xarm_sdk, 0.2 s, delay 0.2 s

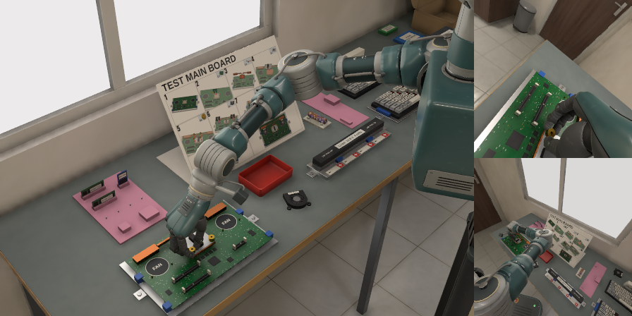R 538 160 850, -5 -7 -100, 52 85 -9, 6, tips 13 37 124, 24 57 125, 6 58 124, -10 40 59, -21 40 53. Base. Camera 189 948 1802, 23 -75 -63, -96 -29 0
arm.set_servo_cartesian([537.9, 159.9, 850.3, -175.0, -0.3, 148.6])
arm.set_gripper_position(55)
arm.move_thumb(13.3, 36.7, 123.8)
arm.move_index(24.0, 57.3, 124.7)
arm.move_middle(6.0, 58.5, 124.3)
arm.move_ring(-9.5, 39.6, 59.0)
arm.move_little(-21.1, 39.9, 53.0)
base.move(0.0, 0.0, 0.0)

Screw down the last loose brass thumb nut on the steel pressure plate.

arm.set_servo_cartesian([540.5, 159.4, 851.3, -175.5, 0.1, 119.6])
arm.set_gripper_position(0)
arm.move_thumb(17.1, 49.0, 119.7)
arm.move_index(22.6, 52.1, 122.9)
arm.move_middle(5.8, 53.5, 121.9)
arm.move_ring(-10.0, 40.9, 56.7)
arm.move_little(-20.9, 40.6, 51.9)
base.move(0.0, -0.1, 0.0)
